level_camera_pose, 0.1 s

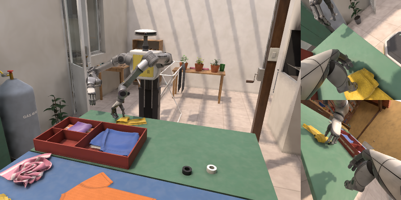R -501 693 1794, 7 97 -25, 25 -26 -93, 40, tips 14 23 134, 25 79 135, 7 79 136, -11 79 131. L -241 747 1645, 29 95 -11, 88 -31 -35, 51, tips 13 -18 134, 25 -85 135, 7 -85 135, -11 -86 131. Base. Camera 1595, 1 34 94, 100 -2 0
R375673699507597475525474407040t500500500i500500500m500500500r500500500 L440687661529595489588469465051t500500500i500500500m500500500r500500500 B500500500

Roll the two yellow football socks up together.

L440690661530595489588468465051t500501500i499500500
